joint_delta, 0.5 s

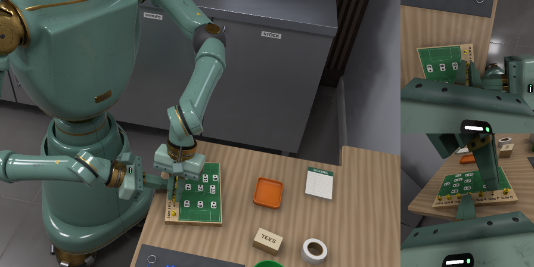R joints 23 30 -30 110 -133 43 -38, 527 -76 30, 57 74 -36, 79 -61 0, 0. L joints 92 -4 -90 57 -123 84 -25, 581 -98 56, 12 -23 -97, -89 -46 0, 8. Torso joints 255. Camera 1072 -582 928, -48 54 -69, 70 71 7

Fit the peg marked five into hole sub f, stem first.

R502499497496495506502500 L493496499487500493495492
